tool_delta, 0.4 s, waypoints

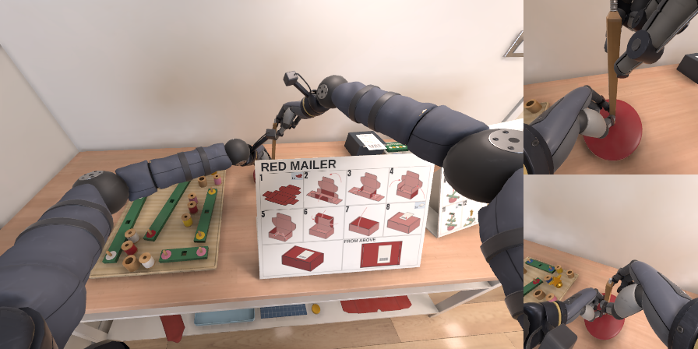R 46 335 576, -50 86 -4, -10 -1 100, 18, tips 15 24 125, 15 70 125, 6 43 74, -10 40 66, -21 39 60. L 39 474 572, 57 82 9, 15 0 -99, 0, tips 14 -48 119, 15 -68 127, 6 -45 62, -10 -43 55, -22 -42 51. Base. Head 14 42. Camera 541, 0 67 74, 100 0 0

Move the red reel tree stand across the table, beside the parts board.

R500501500500500500488t500510500i500494500m500500500l500500499 L499499501500500500501t508469479i510548476m500500500r500500500l500500500 B500500500
